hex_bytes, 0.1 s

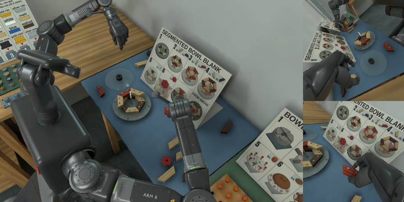R 80 822 575, -25 96 12, 48 2 88, 11, tips 15 28 124, 15 64 125, 7 45 62, -10 42 56, -22 42 51. L -176 767 957, -1 100 0, -59 -1 81, 22, tips 15 -21 124, 15 -72 125, 6 -44 74, -10 -40 66, -21 -39 60. Base. Camera 931, -1 79 61, 100 1 0

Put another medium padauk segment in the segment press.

88280B80D7CF7E08C9FFF800800800800800800800800800800800800800800800800800800800800800C6B800800800800800800800800800800800800800800800800800800
